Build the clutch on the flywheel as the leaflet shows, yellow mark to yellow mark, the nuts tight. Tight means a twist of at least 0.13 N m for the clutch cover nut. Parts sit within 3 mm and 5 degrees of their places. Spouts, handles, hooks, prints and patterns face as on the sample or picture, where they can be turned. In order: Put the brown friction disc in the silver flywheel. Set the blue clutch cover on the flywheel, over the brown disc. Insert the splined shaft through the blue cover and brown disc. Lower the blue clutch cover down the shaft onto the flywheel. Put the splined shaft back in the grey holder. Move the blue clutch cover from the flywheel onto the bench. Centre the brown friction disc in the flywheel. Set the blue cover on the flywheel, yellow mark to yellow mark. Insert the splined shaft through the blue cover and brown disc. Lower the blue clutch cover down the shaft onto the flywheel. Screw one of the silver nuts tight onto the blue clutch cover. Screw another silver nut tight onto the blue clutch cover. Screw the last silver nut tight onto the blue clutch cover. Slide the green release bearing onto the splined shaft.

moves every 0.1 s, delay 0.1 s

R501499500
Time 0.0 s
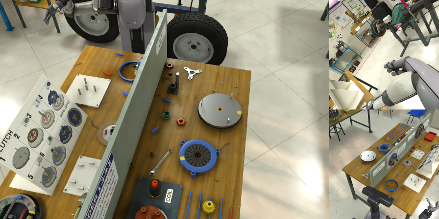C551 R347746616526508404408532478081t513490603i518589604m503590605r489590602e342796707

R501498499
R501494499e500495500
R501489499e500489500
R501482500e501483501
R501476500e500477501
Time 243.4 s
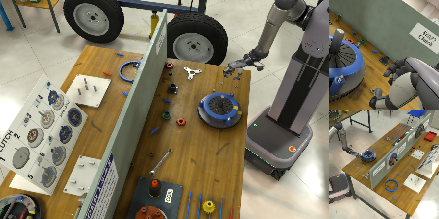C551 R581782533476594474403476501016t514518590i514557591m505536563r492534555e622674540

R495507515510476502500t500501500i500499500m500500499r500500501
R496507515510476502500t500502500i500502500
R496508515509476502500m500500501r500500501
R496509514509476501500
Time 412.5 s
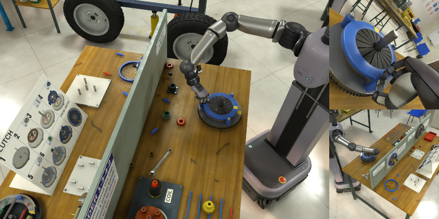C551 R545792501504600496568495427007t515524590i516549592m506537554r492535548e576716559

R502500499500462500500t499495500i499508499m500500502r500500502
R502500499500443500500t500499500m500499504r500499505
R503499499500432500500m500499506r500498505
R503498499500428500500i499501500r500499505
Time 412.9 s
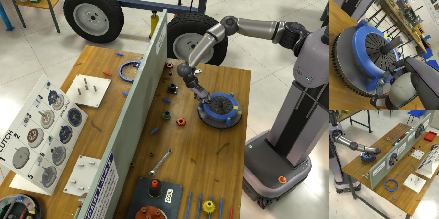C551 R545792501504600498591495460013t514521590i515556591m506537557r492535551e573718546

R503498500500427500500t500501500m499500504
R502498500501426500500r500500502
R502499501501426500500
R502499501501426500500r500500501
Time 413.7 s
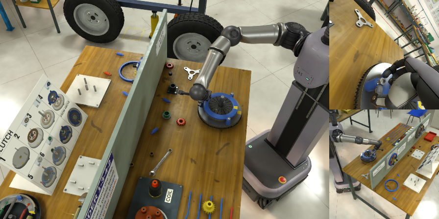C551 R545792502501600504526496596012t514522590i514557592m505536562r492534555e573711530

R501499501500427500500
R500499500500427500500
R501499500500426500500
R501499500500426500500
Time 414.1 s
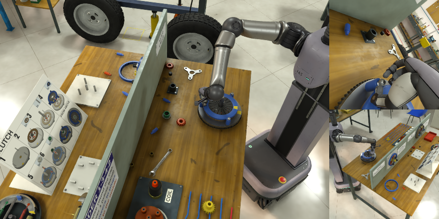C551 R545792502498600504458496590012t514522590i514557592m505536562r492534555e574703537

R501499499500426500500
R501499499500427501500e511488551
R501499498500427501500
R501499498500426501500
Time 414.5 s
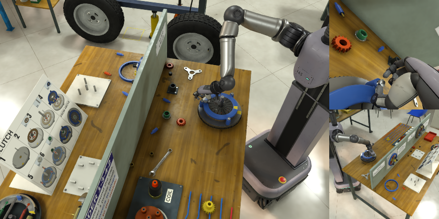C551 R544792502496600501405496532012t514522590i514557592m505536562r492534555e577698552

R501499498500426501500e520498554
R502499498500426501500
R502499498500426501500
R501499497500426500500t500501500i500499500
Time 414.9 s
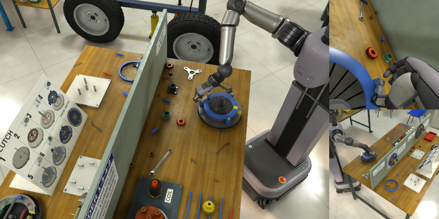C551 R544792502496600497417495445012t514522590i514557592m505536562r492534555e582696566

R501499498500426500500t500504499i500496499m500500499r500500499
R502499499500437499500t500505500i500495500m500500501r499500500
R503499500500457499500t500499500i501495500m500500501r500500501
Ri501496500r500500501
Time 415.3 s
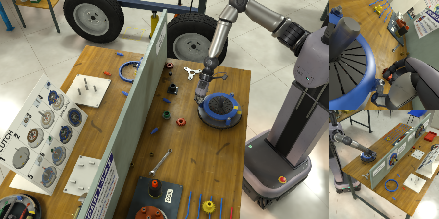C551 R544792501498600495468495405007t515525590i515553591m505536562r491534555e582694563

R502499499500495499500i501495500
R501499499500514500500i500495500
R501499500500537500500i500495500
R501499501500557500500i500497500e507502515
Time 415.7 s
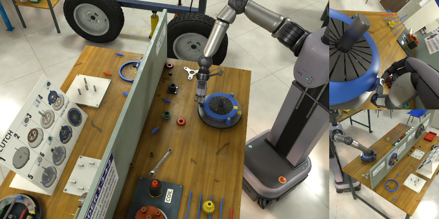C551 R544792501499600495472495404007t514522590i515548592m505536563r492534556e582694564

R502499502500568500500t500502500i500499499m500500499r500500499
R503499503500573500500t501505499i501497498m500500498r500500498
R503500503501574500500t501508497i501495496m500500497r500500497
R502500503501574500500i501494496
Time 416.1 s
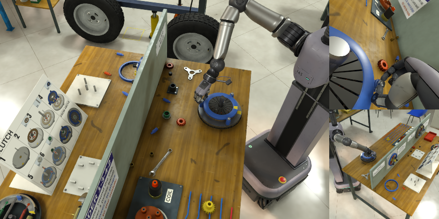C551 R544792501497600496416495447004t515525590i516547592m505536561r492534555e582697566

R502499502501574500500t500506498i501492496m500500497r500500498
R503499502501574501500r500500498
R503499501501574501500m500500497r500500498
R504500501501574501500r500500498e487514448
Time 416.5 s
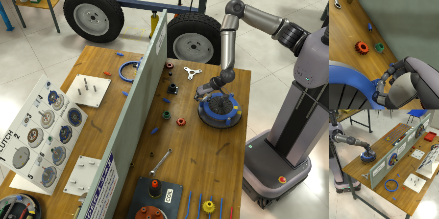C551 R544792502496600501406496534003t514526590i515547592m505536558r492534552e576699550

R504500500501574500500e490518455
R505500499501574500500m500500497r500500498e492523460
R505500498501574500500
R505500498500574500500
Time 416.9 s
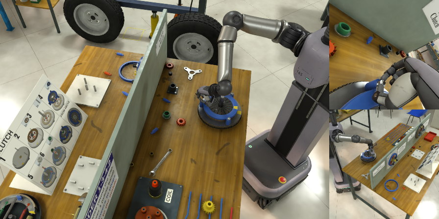C551 R544792502497600504452495587003t514526590i515547592m505536555r492534550e573705536

R504500497500573500500m500501499r500501498
R504500497500573500500
R503500496500573500500
R502499496500574500500
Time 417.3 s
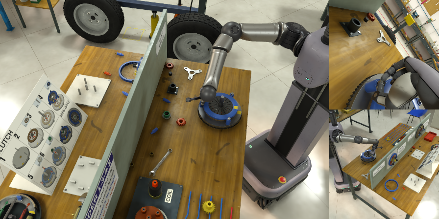C551 R545792502502600505540494592003t515526590i515547592m505537553r492535548e572713530

R501499496499574500500m500501499r500501499
R500499496499574501500
R499499497500574501500
R499499497500574500500
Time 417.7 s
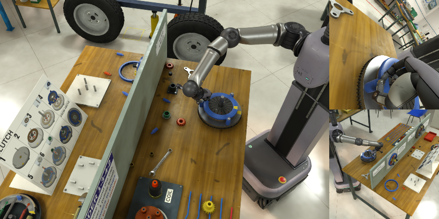C551 R546792502505600502590495544004t515526590i515547592m505538553r492536547e572718534

R498499498500574500500
R498499499500575500500
R498499499500575500500
R498499499500563500500
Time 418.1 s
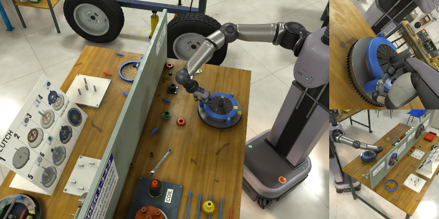C551 R545792501505600498594495465004t515526590i515547592m505538552r492536547e573718550

R499499500500541500500
hold
Rt499504498i501493496
Rt500505498i502492496
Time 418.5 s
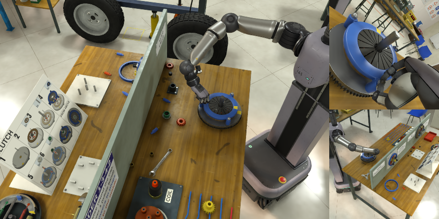C551 R545792501504600496569495427004t515526590i515547592m505538552r492536547e576717559

R500499499500500500500
hold
Rt500504498i500494497
R500499500500500500500t500501499i499498499
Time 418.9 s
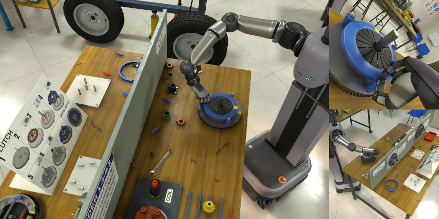C551 R545792501504600496568495427004t515526590i517546592m505538552r492536547e576717560

R500500500500501500500t500499500i499501500
R500500500500498500500t500498500i500502500
R500500500500491500500t500496500i500503499
R501500500500472501500t500495501i500504500
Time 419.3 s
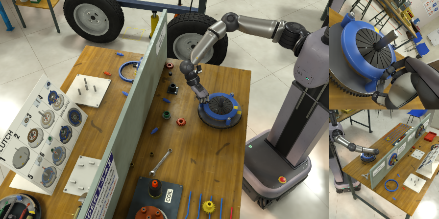C551 R545792501504600496568494427006t515525590i516549592m505538552r492536547e576717559

R501500500500452501500t500497500i499509499m500499504r500499504
R502499499500436501500t499500500i498508500m500498506r500498505
R503499499501429500500i498504500m500499507r500498507
R503498499501427500500m500500505
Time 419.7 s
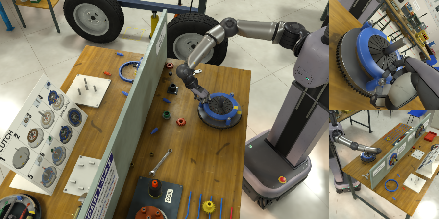C551 R545792501504600498595495469013t514521591i515557592m505537557r492534551e572719544

R503498500501427500500t500501500m500500504r500500503
R502498501501427500500r500500502
R502498501501426500500
R502499501501426500500m500500501
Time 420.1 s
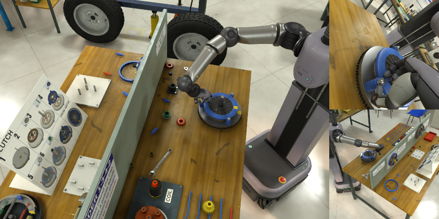C551 R545792501504600502583496555012t514522590i514557592m505536562r492534555e572718532

R501499501501426500500
R501499501500427500500
R501499501500427500500
R501499501500427500500
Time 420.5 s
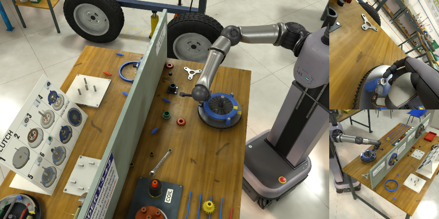C551 R545792502501600504527496596011t514523591i514557592m505536562r492533555e572711531

R501499501501426500500
R500498500501426500500
R500498500501426500500
R500499499500427500500
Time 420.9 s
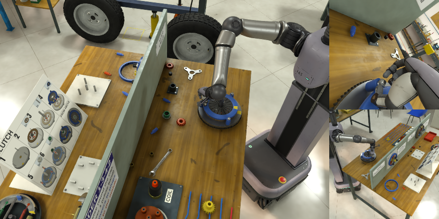C551 R544792502497600504440495580011t514523591i514557592m505536562r492533555e574703539

R501499499500427500500e510487550
R501499499500427500500
R502499498500426500500
R501499498500426500500
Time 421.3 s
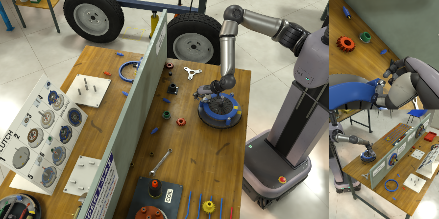C551 R544792502496600501403496523011t514523591i514557592m505536562r492533555e577699555

R501499498500426501500
R501499498500426501500
R501499498499426501500t500501500
R502499498499426500500t500502499i500497499m500500499
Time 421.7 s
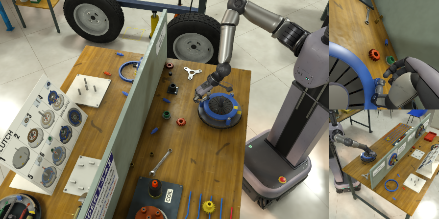C551 R544792502496600497423495437011t514523591i514557592m505536562r492533555e583696567

R502499498500429500500t500503500i500496500m500501500
R502499499500447499500t500504500i500495500
R502499500500468499500t500499500i501495500m500500501
R502499500500488499500i501495500
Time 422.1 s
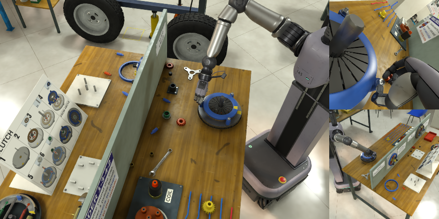C551 R544792501498600495473495404007t514525591i515553592m505537562r492533555e582695563

R502499500500503500500i501495500
R502499500500526500500i500495500
R501499500500548500500i500499499
R501499501500564500500t500503499i500498498m500500499r500500499e506509519
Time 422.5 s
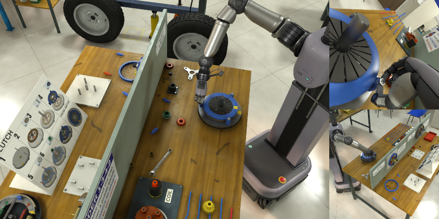C551 R544792501498600495466495406007t514523590i515548592m505536563r492533555e583694565

R502499502500571500500t501506498i501496497m500500497r500500498
R503499503501573499500t501508498i501494497r500500497
R503499502501574499500m500500497
R503499501501574500500t501507498i501493497m500500497r500500498
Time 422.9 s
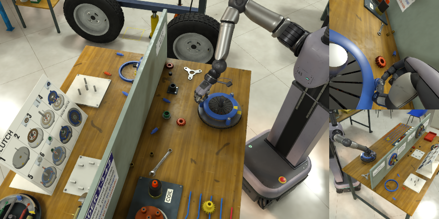C551 R544792502496600497410496456004t514525590i515547591m505536560r492534553e581698565

R504499500501574501500t501507497i502492496r500500498e479507448
R504499499501574501500m500500497r500500498
R504499499500574501500r500500498
R504500497500574501500
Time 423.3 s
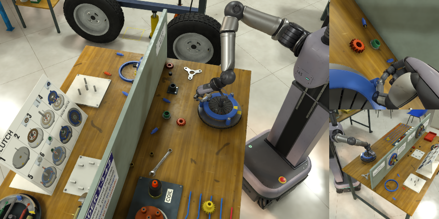C551 R544792503496600502406496535004t514526591i517547591m505537557r492534551e575701549

R503499497500574501500m500500498r500501498
R503499496500574500500
R502499496500574500500
R502499495500574500500m500501498r500501498
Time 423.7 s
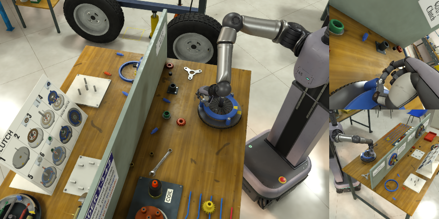C551 R545792503498600505470495595003t514526591i518547592m505537554r492534549e573706536

R501499495500575500500
R501500495500575500500
R500499496499575500500
R499499496499574500500
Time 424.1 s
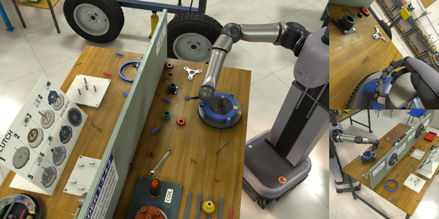C551 R546792502502600505539494592004t514526590i518547592m505538553r492535547e572714530

R499499496499574501500
R498499497500575501500
R498499498500575501500
R497499498500575500500
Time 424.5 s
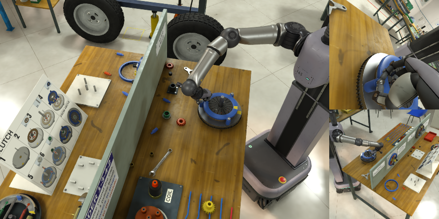C551 R546792501505600501597495526004t514526591i518547592m505538553r492535547e572719535

R497499499500575500500
R497499500500575500500
R497499500500572500500
R498499501500553500500
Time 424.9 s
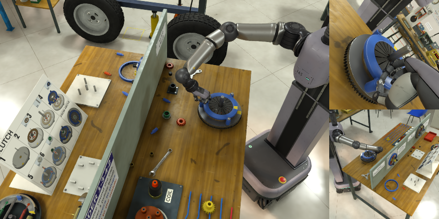C551 R545792501505600498590495457004t514526590i518547592m505538553r492535547e574718552

R499499501499532500500t503507497r500501500
hold
hold
hold
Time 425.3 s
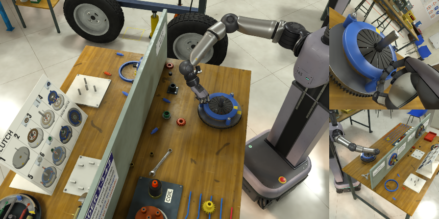C551 R545792500505600496569494428004t515526591i518547592m505538553r492536547e576717559

hold
R500499501500501501500t501504499i499496498
R500499501501502501500t499500500i500499500
R500499501501499501500t500498500i500501500
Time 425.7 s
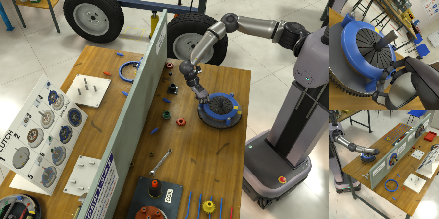C551 R545792501504600496568494427004t515525591i517547592m505538553r492536547e576717560

R500499500500492501500t500497500i500503500
R501500500500473501500t500496499i500504499
R501500499500453501500t500496500i500508500m500499502r500499502
R502500499500438501500t500499500i499507500m500500505r500498505
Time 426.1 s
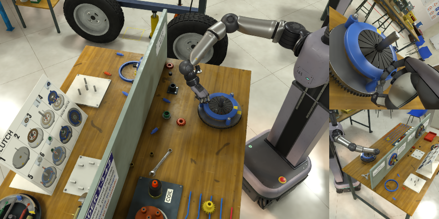C551 R545792501504600497578495438010t514522590i517551592m505538553r492536547e574718554

R502499498500431500500t500501500i498504500m500500506r500498506
R502499499500428500500m500500505r500499505
R503498500500427499500m500500505r500500504
R503498501501427500500i499500500
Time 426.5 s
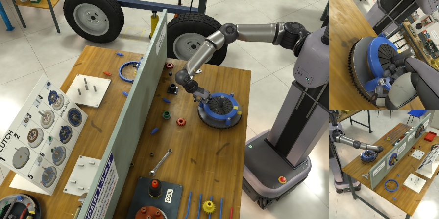C551 R545792501505600500598495517012t514522590i515556592m505537560r492534554e572719537

R502498501501428500500
R501499501501428500500m500500501
R501499501500428500500
R501499501500427500500
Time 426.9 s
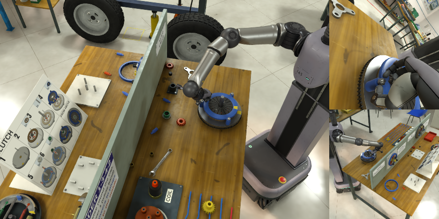C551 R545792502503600504565495576012t514522590i514556592m505537562r492534555e572715530

R501498501500427500500
R501498501500428500500e502477518
R501498500500428500500
R500499500500428500500
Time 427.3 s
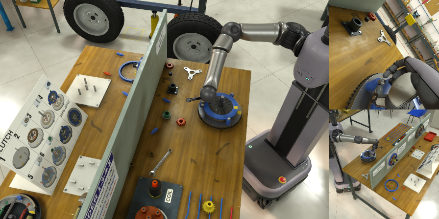C551 R545792502499600504481496598012t514522590i514556592m505537562r492534555e573708535

R500499500500427500500
R501499500500427500500
R501499499500428500500
R501499499500428501500e513490554
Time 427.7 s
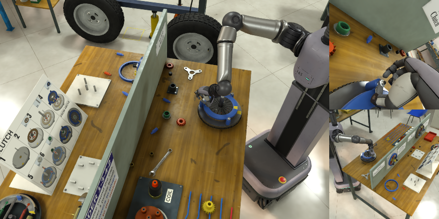C551 R544792503497600503422496562012t514522590i514556592m505537562r492534555e575701546

R501499498500428501500
R501499498500427501500
R501499498500427501500e521500552
R502499498500427501500
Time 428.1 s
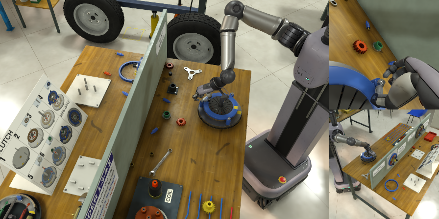C551 R544792502496600499401496488012t514522590i514556592m505537562r492534555e580699563

R502499497500427501500
R501499497500427500500
R501499498500427500500t500501500i500499500
R501498498500427500500t500503500i500497499
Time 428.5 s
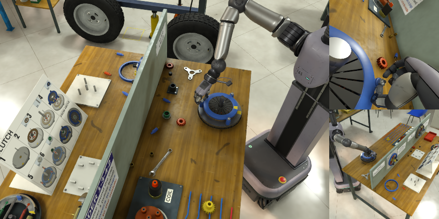C551 R544792501497600496447495415012t514522590i514556592m505537562r492534555e583695565

R502498499500431499500i500496500e487502469
R503499500500448499500t500504500i501495500
R503499500500469498500i500495500
R503499499500488499500t500503500i501495500
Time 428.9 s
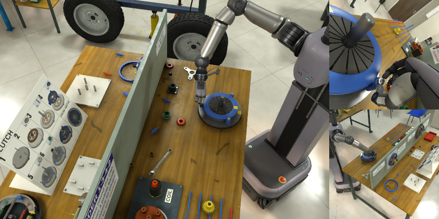C551 R544792501499600495504495400006t514526590i515552592m505537562r492534555e579695558

R503499499500503499500t500498500i501495500
R502499500500525500500t500497500i500497500
R501499500500547500500t500501499i500498499
R501499501500563500500t501505498i501496497m500500498r500500498
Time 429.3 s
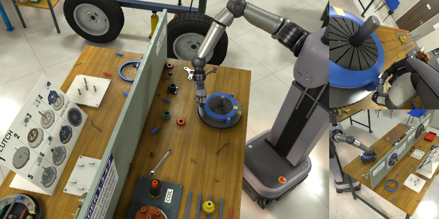C551 R544792501500600495497495400006t514524591i515548592m505537562r492534555e580694560

R502499502500570500500t501508497i501494496m500500497e512508533
R502499502500572500500i501495497r500500498
R503499502500573500500t501508497i501494497m500500497r500500498
R503498502501573500500r500500498
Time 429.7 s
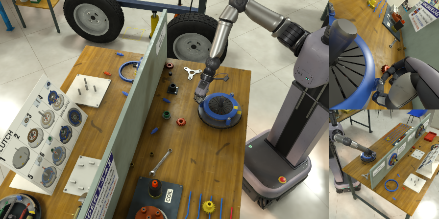C551 R544792502496600497423495436004t514526590i516547591m505537559r492534553e583698569

R503498501500573500500m500500497r500500498
R503498500500573500500r500500498
R503498499500573501500
R504498499500573501500m500500498r500500498
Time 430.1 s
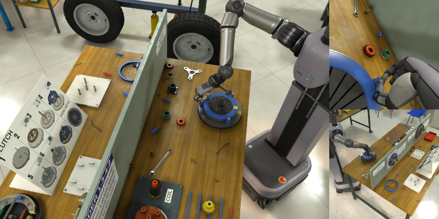C551 R544792502496600500400496501003t514526591i516547591m505537556r492534551e578701558

R504499498501573501500
R503499497501573500500
R503499497500573500500m500500498r500501498
R503499496500573500500e494522464
